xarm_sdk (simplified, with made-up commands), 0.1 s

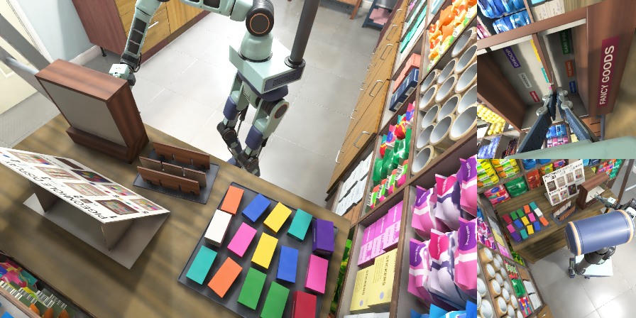R 645 -46 994, 53 85 0, 1 0 -100, 5. Base. Camera 640 775 1656, -35 -46 -82, -85 52 7
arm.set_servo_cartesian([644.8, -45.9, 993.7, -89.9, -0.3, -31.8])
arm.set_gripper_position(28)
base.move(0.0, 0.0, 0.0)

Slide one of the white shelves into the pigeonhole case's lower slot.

arm.set_servo_cartesian([657.8, -34.0, 993.7, -89.9, -0.3, -32.2])
arm.set_gripper_position(0)
